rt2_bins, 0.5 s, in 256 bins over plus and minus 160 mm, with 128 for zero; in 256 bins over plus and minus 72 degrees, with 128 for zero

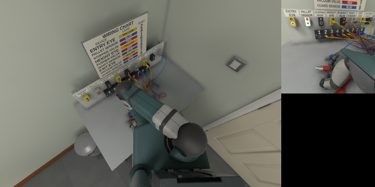R 263 255 -1, -2 68 -73, 100 7 5, 17, tips 17 25 106, 17 70 108, 6 44 74. Camera 4 172 941, 47 -1 -88, -2 -100 0

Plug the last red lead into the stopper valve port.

0 130 133 126 129 128 129 209 127 127 129 128 128 128 129 128 129
